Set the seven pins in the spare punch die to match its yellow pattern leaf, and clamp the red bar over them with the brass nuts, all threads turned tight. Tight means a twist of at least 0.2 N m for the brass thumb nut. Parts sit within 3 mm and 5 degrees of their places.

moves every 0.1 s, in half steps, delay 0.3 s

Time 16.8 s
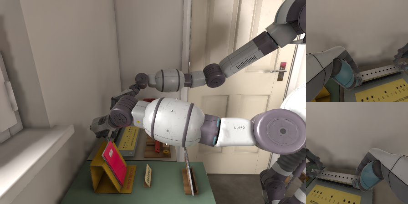C520 R450602479497577436400500505006t521539653i524577655m509554586e591559527 L448603426502585553600500495008t522462653i524422655m509445582e581563359

R587464502i500501500m500500503 L586462490m500501504
R598478495500498500500m500500503 L597476498m500499503
R600498488 L601498507499502498500
R599510484m499501502 L601512509m500499502
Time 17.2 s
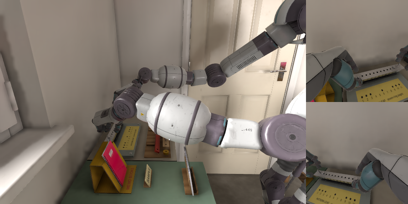C520 R459592482496577436400500506012t521535653i523581655m509554589e602563537 L457593424502585553600500496011t521465653i523419654m509447590e589568350

R599520482499498498500 L601518513499502498500
R598522481 L600520511
R598522481499498498500e578520536 L600520511499502498500e568530468
R599524484 L601524509e570526467
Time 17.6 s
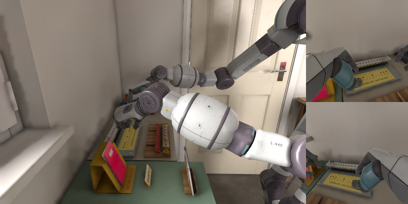C520 R480592479496577437400499505012t521535653i523582655m509554592e620571547 L478593425502585552600501496012t521465653i523419654m509446592e604577342

R596526487 L599528507e573526471
R593528490 L594530502
R573526495 L574524499499500498500
R548518496 L550516501
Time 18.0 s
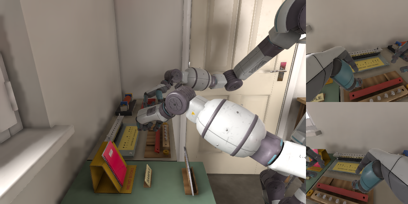C520 R502597475496578437400499505013t521535653i523582655m508555593e637575553 L500597427502586552600501495012t521465653i523419654m509446592e620584335

R522510498 L525512500
R506506500
L498502501
hold
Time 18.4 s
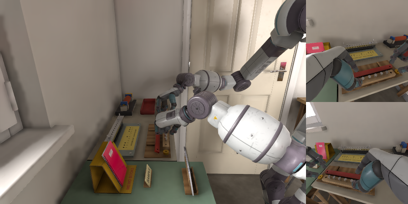C520 R516601474497578437400500505013t521535653i523582655m508555593e647576556 L514601427502586551600500496012t521465653i523419654m509446592e630587332

R500500500502500499500
hold
L500498500
L502498499
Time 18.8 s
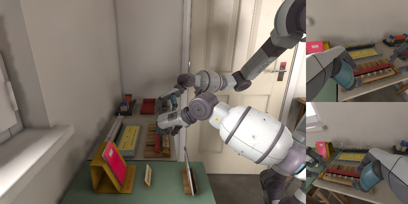C520 R516602474497578437400500505013t521535653i523582655m508555593e647576556 L514602427503586551600500496012t521465653i523419654m509446592e629587332

hold
L500500500
hold
hold
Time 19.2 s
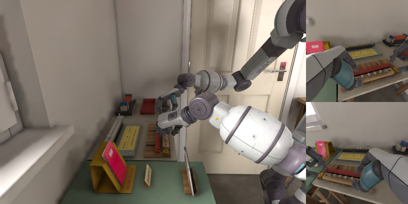C520 R516602474497578438400500505013t521535653i523582655m508555593e647576556 L515601427503586551600500496012t521465653i523419654m509446592e629587332

R493514489 L494514510
R487526481t500502500i500497500 L489528520t500499500
R486534477t501502500 L489536521t500496500i500503500
R488532478t501506499i501493499m500500499 L493534520
R495530481t500502500i500498500m501500500 L496532518
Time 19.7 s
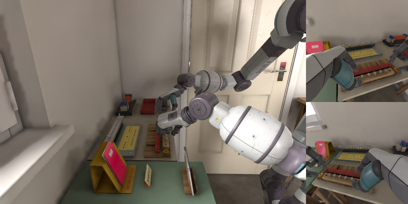C520 R515604472497578437400500505013t521535653i523582655m508555593e646578554 L514603428503586551600500495012t521465653i523419654m509446592e629587334

R500524484t500502499i500496499 L500526515
R501512489t501505499i501494498m500500498 L502514508t500495499i500504499m500500498
Rt500501500i500497500m500500501 L501504504t500498500i500501500m500500501
R500498500t500502501i500498501 L500498500t500497500i500502500m500500501
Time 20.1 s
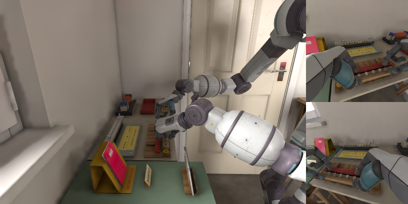C520 R513611468497578437400500504006t521539653i524577655m509555592e645580550 L512610432503586551600499495007t522461653i523421654m509446593e629589338

R500498500t500501501 L500496500t500498501i500501501
Rt500503500i501496500 Lt499497501i500502501
R501498502t500505500i501495500 Lt499496500i500503500
R501496502t500501500i500498500 L500498500t500494500i501505500
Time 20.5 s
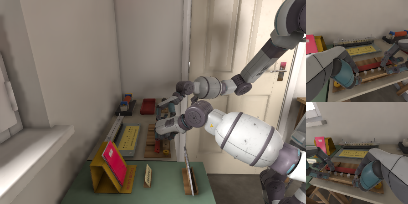C520 R513611467497578437400500505002t522541653i524573655m509554593e645581549 L513611433503586551600500495003t522458653i524423654m509446593e629589338

R500494500t500505498i500495498m500500498 L500494500t500494500i500505500
R500478500t501510497i502490496m500499496 L500478500t501496499i501504499m500500499
R496462499t501513496i502488495 L496460501t501492497i501508497m500500497
R476452502m500500496 L477452500t501487495i502513495m500501496
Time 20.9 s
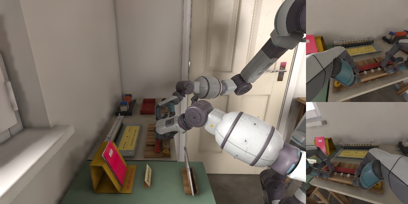C520 R513611467497578438400500505001t522542654i524572656m509554593e645580550 L513611433503586551600500495000t521455654i524426655m509446593e629589338

R452458506t501513496m500500496 L452458498t501487495m500500496
R424466510m500500496 L420468496t501486495i502513496m500500496
R402476511m500500496 L400476495m500500496
R392478514 L391478495t502487496m500500496
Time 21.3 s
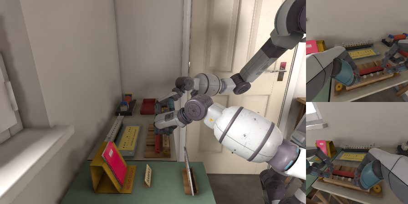C520 R510603468497578438400500505000t521543653i524570654m509554588e639578550 L510603433502586551600500496000t521454653i524427655m509446590e623587339

R392478514m500500496 L391478495
R394476513 L393476495m500500496
R396478513t502512496m500500496 L396476496
R398484512 L398484498499500502500m500500496
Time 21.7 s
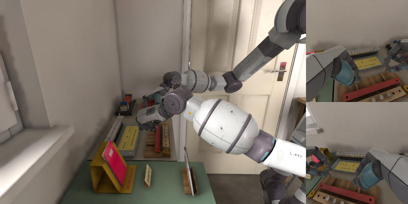C520 R489597470498578437400501504000t521544653i524570654m509554584e620573544 L488597432503586551600499495000t521453653i524427655m509446585e605580345

R402494511 L402494497e432452532
R415504508m500502498 L415504499
R429510504 L430510500m500498498
R443512503 L445514502
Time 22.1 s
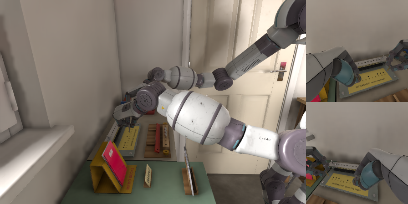C520 R467593473498578437400501504000t521544653i524571654m509554580e602565535 L466593432504586551600499494000t521454653i524427655m509446581e589569353

R455512503 L455512501
R476510502501502502500 L476508502
L492504500
hold
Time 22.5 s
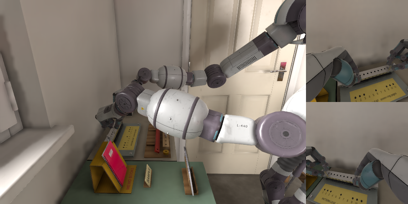C520 R452595474498578437400501504000t521544652i524571654m509556578e591559527 L451595432503586551600499495000t521454653i524427655m509444579e580562360

hold
hold
hold
L498504501
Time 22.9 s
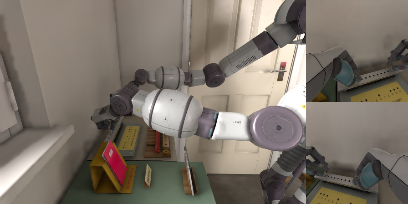C520 R450596474497578437400500505000t521544652i524571654m509556578e591559526 L449596432503586551600500495000t521454653i524427655m509444579e580562361

hold
hold
hold
R500502500 L500502500
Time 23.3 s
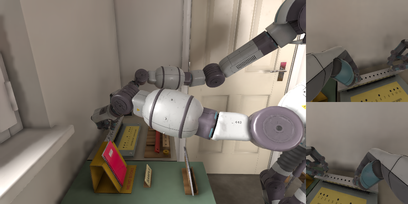C520 R450596474497578437400500505000t521544652i524571654m509556578e591559526 L449596432503586551600500495000t521454653i524427655m509444579e580562361

R499508498 L502508499
R499510498 L502510499
R499510498 L500508500
R500506500 L498506501
R500508500 L500508500
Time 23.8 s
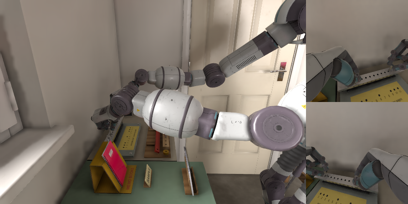C520 R450597474497578437400500505000t521544652i524571654m509556578e591559525 L449597432503586551600500495000t521454653i524427655m509444579e580562361

R501510502t503512497 L502510499
R500510500 L500510500
R498510501 L500510500
R498512501 L500510500
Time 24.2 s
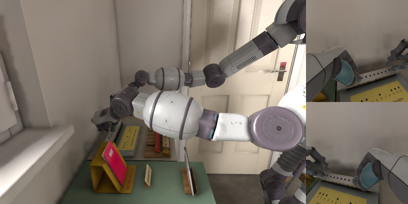C520 R450599474497578437400500505000t521544652i524571654m509556578e591559525 L449599432503586551600500495000t521454653i524427655m509444579e580563361

R498512501 L500512500
R498512501 L500510500
R500510500 L500510500
R500510500 L500510500
